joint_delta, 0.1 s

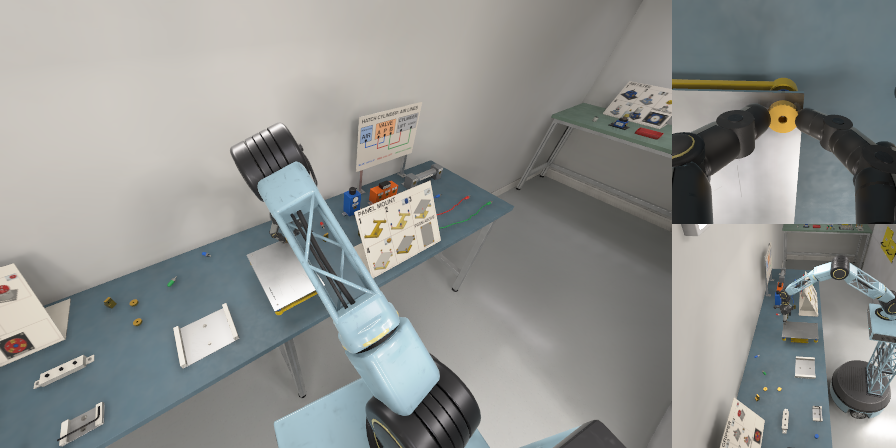R joints -16 53 -21 83 24 48 70, 834 34 121, 0 0 -100, 12 -99 0, 20, tips 0 -23 175, 30 95 176, 0 19 177, -30 94 176. Torso joints 631. Base. Camera 16 170 928, 68 -30 -67, -40 -92 0

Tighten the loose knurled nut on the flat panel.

R464514441500558512713485t500511497i500500500m500487495r500500500 B500500500
